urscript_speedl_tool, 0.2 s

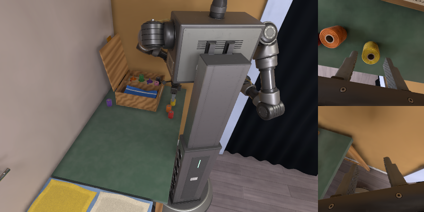R 452 781 1185, -24 72 66, 93 -2 36, 50. L 160 898 1141, 0 100 0, 21 0 98, 52. Base. Camera 969, 4 65 76, 100 -6 0

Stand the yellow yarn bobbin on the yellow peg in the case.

speedl(in_tool([0.000, 0.000, 0.000, 0.00, 0.00, 0.00]), a=5) # right
rq_move(140) # right
speedl(in_tool([0.002, -0.001, 0.057, 0.00, 0.00, 0.00]), a=5) # left
rq_move(135) # left
set_base([0.000, 0.000, 0.00])
